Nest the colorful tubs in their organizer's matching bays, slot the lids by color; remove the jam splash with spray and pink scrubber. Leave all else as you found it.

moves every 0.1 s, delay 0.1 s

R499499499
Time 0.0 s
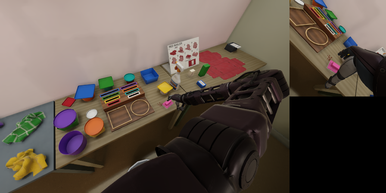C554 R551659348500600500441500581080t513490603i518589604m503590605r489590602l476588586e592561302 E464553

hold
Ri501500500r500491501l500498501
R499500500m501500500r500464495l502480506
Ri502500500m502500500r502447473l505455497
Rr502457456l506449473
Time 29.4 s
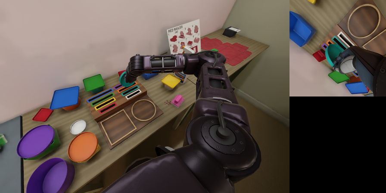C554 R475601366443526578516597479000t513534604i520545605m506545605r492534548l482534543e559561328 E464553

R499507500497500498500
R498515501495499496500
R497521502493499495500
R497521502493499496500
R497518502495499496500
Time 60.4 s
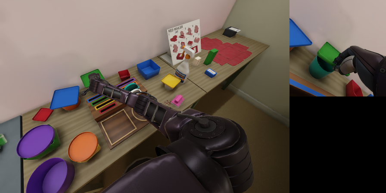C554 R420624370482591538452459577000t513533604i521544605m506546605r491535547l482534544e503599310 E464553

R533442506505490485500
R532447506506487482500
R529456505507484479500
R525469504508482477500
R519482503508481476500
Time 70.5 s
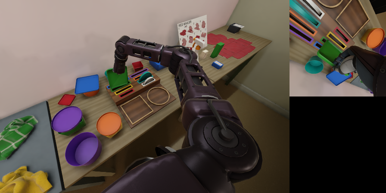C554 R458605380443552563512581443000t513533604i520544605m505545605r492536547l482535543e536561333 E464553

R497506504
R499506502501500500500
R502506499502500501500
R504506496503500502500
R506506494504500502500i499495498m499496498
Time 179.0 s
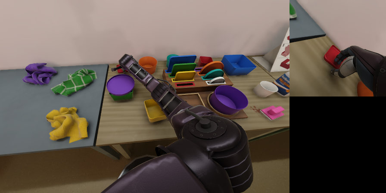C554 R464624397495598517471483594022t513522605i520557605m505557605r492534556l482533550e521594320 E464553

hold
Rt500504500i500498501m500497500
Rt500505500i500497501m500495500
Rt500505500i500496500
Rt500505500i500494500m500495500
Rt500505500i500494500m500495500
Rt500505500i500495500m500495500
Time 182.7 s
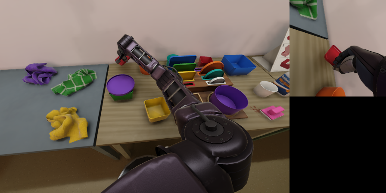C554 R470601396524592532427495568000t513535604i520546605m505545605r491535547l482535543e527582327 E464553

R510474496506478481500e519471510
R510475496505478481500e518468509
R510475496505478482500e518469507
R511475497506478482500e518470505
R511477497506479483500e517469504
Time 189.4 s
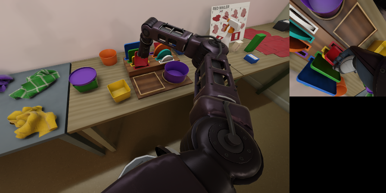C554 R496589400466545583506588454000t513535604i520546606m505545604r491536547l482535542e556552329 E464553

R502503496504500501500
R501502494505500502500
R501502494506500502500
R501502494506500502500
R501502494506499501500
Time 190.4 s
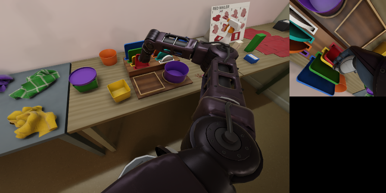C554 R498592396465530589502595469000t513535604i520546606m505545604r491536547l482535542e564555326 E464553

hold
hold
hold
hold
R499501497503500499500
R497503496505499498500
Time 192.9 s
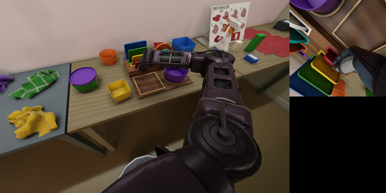C554 R496602392465517592509598485000t513535604i520546605m505545605r491536547l482535542e564560325 E464553

Rt500503499i500498499m500498499
Rt500499500i500501500m500501500
Rt500497500i500503500m500503500
Rt500495500i500505500m500505500
Rt500493500i500507500m500507500r500499504l500499503
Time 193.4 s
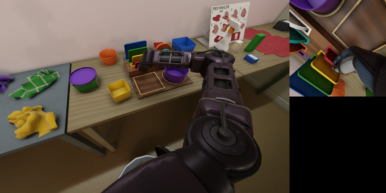C554 R496602392465517592509598485003t513532604i520548605m505547605r491536547l482535542e564560325 E464553

Rt500495500i500504500m500505500r500499503
Rm500502500r500498506l500498505
R500499497r500500503l500499502
R502497491r500501503
R505493484r500500502l501500501
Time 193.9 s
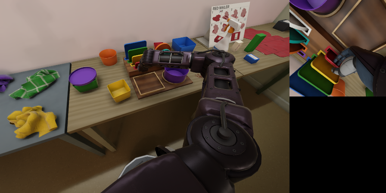C554 R496602392465517592509598485013t513527604i520553605m505553605r491535552l481533547e564559325 E464553

R507487482r500500502
R506480484
R503475489r500499501l500500501
R501475494r500499501l500500501
R500483497l500500502
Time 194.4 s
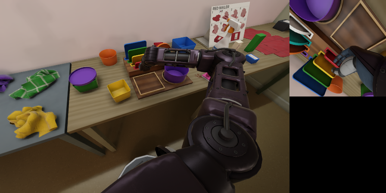C554 R499594385465517592509599485014t513526604i520553605m505553605r491534555l482533548e569557323 E464553

R500492499
hold
hold
hold
B500503500
B499510500
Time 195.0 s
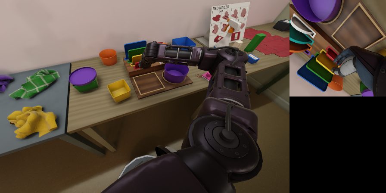C554 R499591385465517592509598485014t513526604i520553605m505553605r491534555l482533550e570556323 E464553

B498522500
B497534500
B496544500
B496551500
B495557500
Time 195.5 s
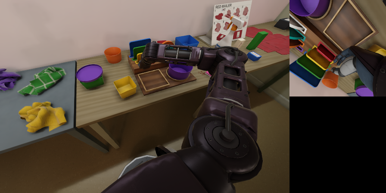C554 R498591384465517592509598485014t513526604i520553605m505553605r491534555l482533550e569556323 E464553

B494563500
R499499498 B494565501
B495565501
B495564500
B495560500
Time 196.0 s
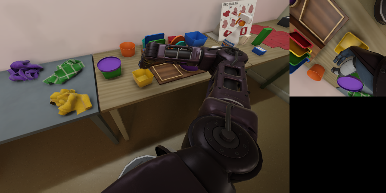C554 R499591385465517592509599485014t513526604i520553605m505553605r491534555l482533550e570556323 E464553

B495553500
B496546500
B497537500
B498527500
B498515500
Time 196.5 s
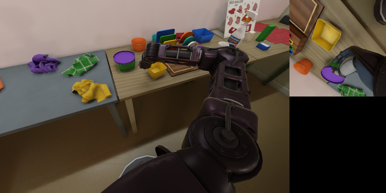C554 R499590385465517592509599485014t513526604i520553605m505553605r491534555l482533550e571556323 E464553

hold
hold
hold
hold
hold
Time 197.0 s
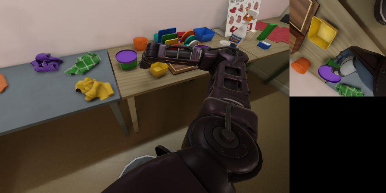C554 R499591385465517592509598485014t513526604i520553605m505553605r491534555l482533550e570556322 E464553

R499499499 E499494
E494473
E487443
E481416
E479407
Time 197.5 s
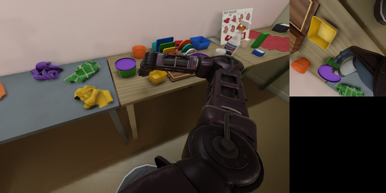C548 R495593384463517591509598485014t513526604i520553605m505553605r491534555l482533550e568558323 E463548

E482421
E489451
hold
hold
hold
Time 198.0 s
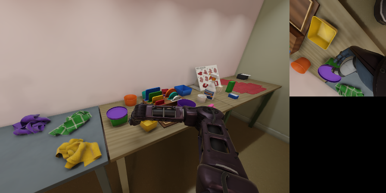C527 R483602380456517588510598486014t513526604i520553605m505553605r491534555l482533550e560566325 E458527

hold
hold
hold
R491500503497500499500
R480500508494500498500
R468499513490500496500
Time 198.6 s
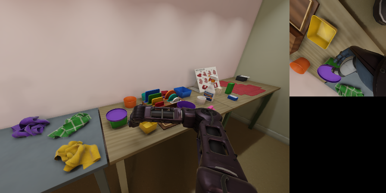C527 R480602381456519588511598484014t513526604i520553605m505553605r491534555l482533550e558567326 E458526

R462500516488499495500
R461499516488499495500
R465499514490499496500
R473499510492500497500
R481500506495500498500
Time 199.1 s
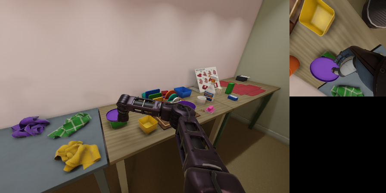C527 R463603388457538582518592466014t513526604i520553605m505553605r491534555l482533550e537566332 E458526

R490499503497500499500
hold
hold
hold
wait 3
R501500499
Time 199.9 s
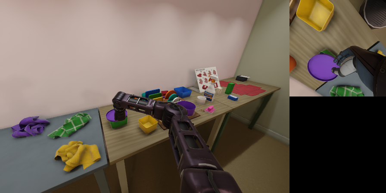C527 R460603389458542580520591462014t513526604i520553605m505553605r491534555l482533550e530565332 E458526

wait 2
R500499498
hold
R500504499t499493500i500507500m500507500
R499515501500499500500
R499525502500498500500
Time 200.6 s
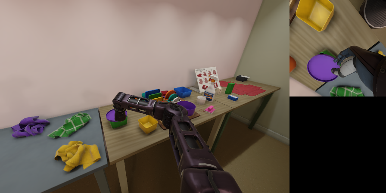C527 R460604390457542580520591463020t513523604i520556605m505556605r491534555l482533550e530566333 E458526

R499531503t500497500
R498530504501498500500
R497525505
R496518506
R495512508
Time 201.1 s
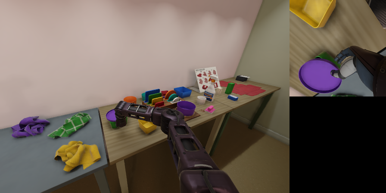C527 R459618392455542579521591464028t512519604i520560605m505560605r491534555l482533550e528572332 E458526

R495506506
hold
R499499500
R500499499
R500499499
Rt500505500i500494500m500496500
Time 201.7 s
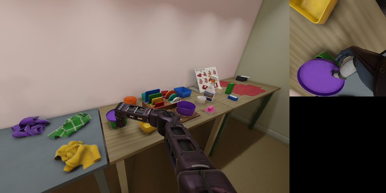C527 R457621395455542579521591464028t512519604i520560605m505560605r491534555l482533550e524574332 E458526

hold
Rt500505500i500494500m500496500
Rt500504500i500494500m500496500
Rt500504500i500494500m500496500
Rt500504500i500494500m500496500
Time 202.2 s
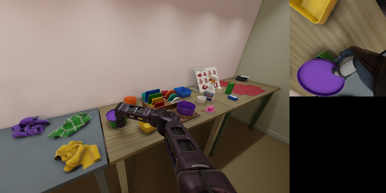C527 R458621395455542579521591464015t512525604i520552606m505554605r491534555l482533550e525574332 E458526

Rt500504500i500494499m500496500
Rt500504500i500494500m500496500
Rt500504500i500495500m500496500
Rt500499500i499500500m500495500
Rt500499500m500495500
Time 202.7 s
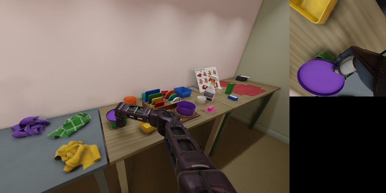C527 R458621395455542579521591464005t513529605i521546606m505548605r491534555l482533550e525574332 E458526

Rm500495500
Rt501506498i499495498m500499499
Rt501514496i499492498m499497498r500500498l500500499
Rt502520493i498489497m499494496l501500498
Rt502520493i497489496m499492496r500500497
Ri497488495m500491495l501500498
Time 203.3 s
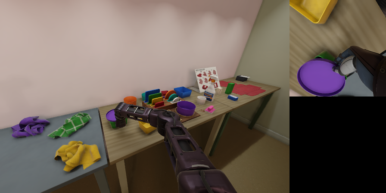C527 R458621395455542579521591464001t513531604i520545606m505545605r491534554l482533549e525574332 E458526

Rr500500498l501500498
Rr500500498l500500498
Rm498492496r500500498l500500498
hold
Rr500500498l500500498
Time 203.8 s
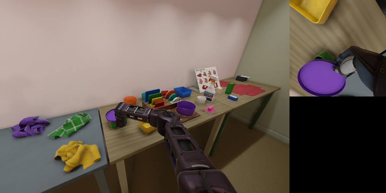C527 R457621395455542579521591463000t513531604i521544606m506545605r492534551l482533546e524574332 E458526

R500493498
R500482497500501501500
R498473494500505503500i496488495r500501498l500501499
R496472488499511507500e506488501
R494474482499517512500e508490501
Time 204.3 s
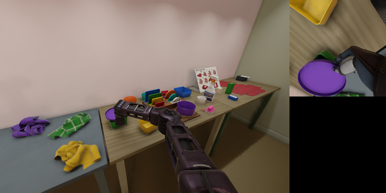C527 R457615394457542580518591463000t512531604i521544606m505545605r492534549l482533544e525571332 E458526

R494477478498522515500
R493478476498524517500
R492478475497524519500
R492478475497524519500
R493478475496524520500e502489501
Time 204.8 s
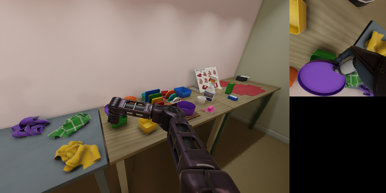C527 R455604384477536590482590460000t512531604i521543606m505545605r492534548l482534543e528569332 E458526

R493478475495524520500t504518493i496488494r500501499l500501499e502483501
R493478475495523521500e503480501
R493478475495522521500
R493478475494522522500
R493478476493521521500
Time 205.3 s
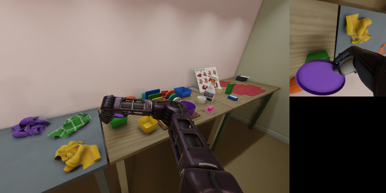C527 R452593373501540592438573469000t513531604i522543605m505545605r492535547l482535542e529562333 E458526

R493478477493520521500i494488495r500501500
R494481480494517519500
R496484483495514516500
R498489489497509511500
R499494494
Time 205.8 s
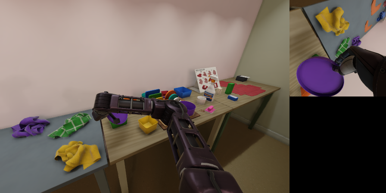C527 R450584362513552584412545487000t513531604i517544606m505544605r492536547l482535542e528562333 E458526

hold
hold
hold
B501496499
Rt501517493m500494496 B503491498
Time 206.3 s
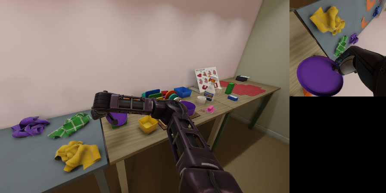C527 R450583361514554583409540489000t514531604i517544606m505544605r492536547l482535542e528562333 E458526

B504484496
R501500501500501500500 B506478494
B508472493
R500500499 B509466491
B511460490
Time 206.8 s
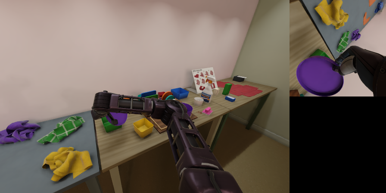C527 R450583362515554583409540490000t513532604i517544606m505544604r492536547l482535542e527562332 E458526

B512455488
Rt500516494m499493497 B513451487
B514447486
B516443485
B516441485
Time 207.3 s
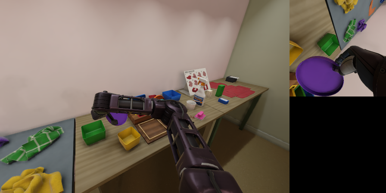C527 R450583361515554583409540490000t512532604i517544606m505544605r492536547l482535542e526562330 E458526

B517437484
B516437484
B517435483
B517434483
B518435483
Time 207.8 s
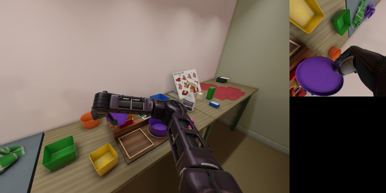C527 R450583361515554583409540490000t512531604i517544606m505544605r492536547l482535542e525562330 E458526

B517435483
B517437484
B516440485
Rt499516494 B515443485
B514446486
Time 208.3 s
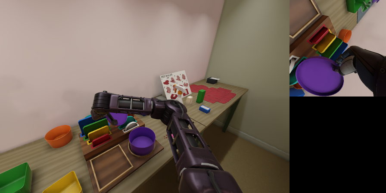C527 R449584361515554583409540490000t512531604i517544606m505544605r492536547l482535542e525561330 E458526

B514449487
B513454488
B511459489
B510464490
B508469492
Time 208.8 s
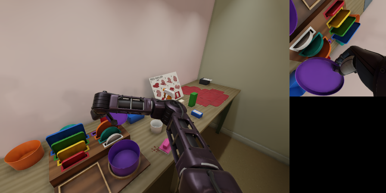C527 R449583361515554583409540490000t511531604i517544606m505544605r492536547l482535542e526561330 E458526

B507476494
B505482496
B503489497
B501495498
hold
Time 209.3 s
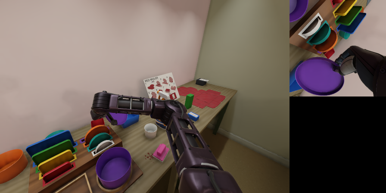C527 R449583361515554583409540490000t511531604i517544606m505544605r492536547l482535542e527561332 E458526

hold
hold
hold
hold
hold
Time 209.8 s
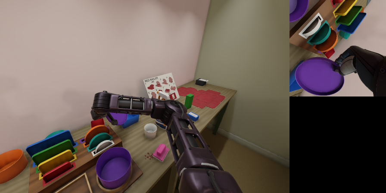C527 R450583361515554583409540490000t511531604i517544606m505544605r492536547l482535542e528562333 E458526

hold
R491495506499503504500
R481490514497507509500
R471485520495512515500
R466482524493514519500
R466482523492516522500
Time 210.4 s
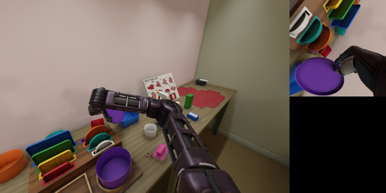C527 R443581366516559579405530497000t511531604i517544606m505544605r492536547l482535542e522561332 E458526

R469483519492516523500
R475486513492516524500
R480489507491516525500
R486493501490515525500
R490496496490514525500m500492495
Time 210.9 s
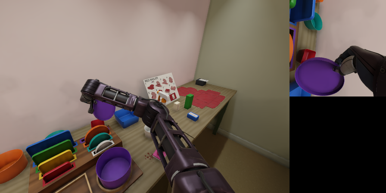C527 R430574375510575565403493522000t511531604i517544606m505545605r492536547l482535542e510562331 E458526

R494498493489514526500
R496498491489513525500
R496498491488512525500e517487504
R496499490488511525500e520485504
R501499489489510523500e518497503
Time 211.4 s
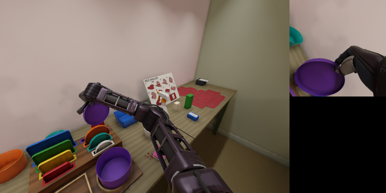C527 R425574371488586549421462547000t511531604i517543606m507544605r492536547l482535542e512566331 E458526

R503500486490508520500e513513501
R505499486492506515500e511512501
R506498488494504510500e510506501
R504499491497502505500t502516494m498491495
hold
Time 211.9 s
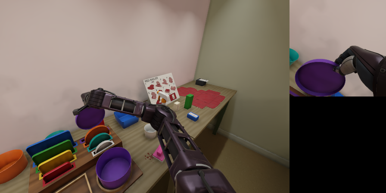C527 R426573366467586539442449563000t510531604i517543606m507545605r492536547l482535542e519568332 E458526

hold
hold
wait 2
R499500498
hold
hold
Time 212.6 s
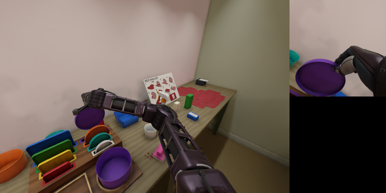C527 R426573365466586538443449564000t511531604i517543606m506544605r492536547l482535542e520568332 E458526

hold
R503506495503502502500
R505512492505503505500
R507517490506503507500
R507517489507503507500
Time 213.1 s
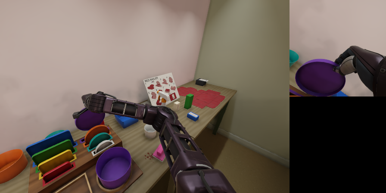C527 R427576364464584542446445564000t511531604i517543606m506544605r492536547l482535542e521570332 E458526

R507518489507503506500
R506517489507503506500t503516495i500488495
R505514491505502505500
R505510492503501503500i499490496
R505507492t503517494i497495498
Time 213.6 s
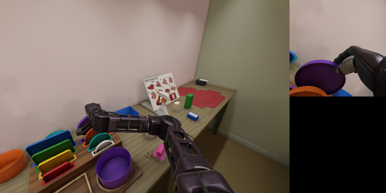C527 R430584360458574552455433559000t511530604i522541605m506545605r492536547l482535542e526580331 E458526

R505506493
R504506493
R504505494i497491497
R502504495500500499500
R501503498499500499500
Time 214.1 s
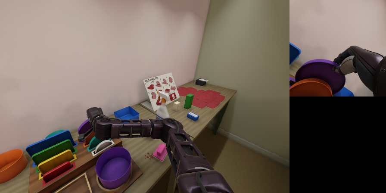C527 R432587357457574553456432559000t512531604i521543606m506545605r492536547l482535542e528582330 E458526

R498503500498500498500
R497503502
R497501501499500499500
Rt504517494i496491496
hold
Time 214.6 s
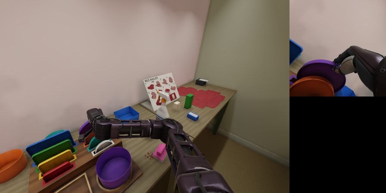C527 R432589358459575551455434560001t512531604i522543606m506545605r492536547l482535542e527583330 E458526

hold
hold
R497500502498500498500i496490496
R494500506496500496500
R491500509493500494500
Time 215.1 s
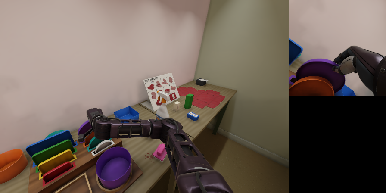C527 R431589358460576551454435561000t513531604i521543606m506545605r492536547l482535542e527582330 E458526

R490501510492500493500i497488495e486488502
R490504510492500493500e486487502
R491506510493500493500
R492509509494500494500
R493511507495500495500
